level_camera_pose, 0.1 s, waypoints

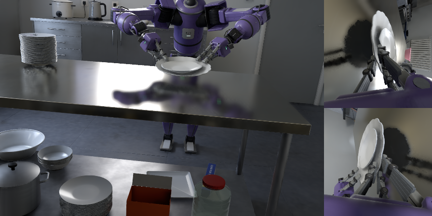R 31 279 1651, 60 54 -59, -37 84 40, 7. L 235 276 1632, -70 53 -48, -42 -85 -32, 11. Camera 989, 2 32 95, 100 -6 0
R508570663560554441463584540007 L559569658430553452458415468011

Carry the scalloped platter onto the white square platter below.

R508565663559555440460584538000 L559565658431554452456416469000
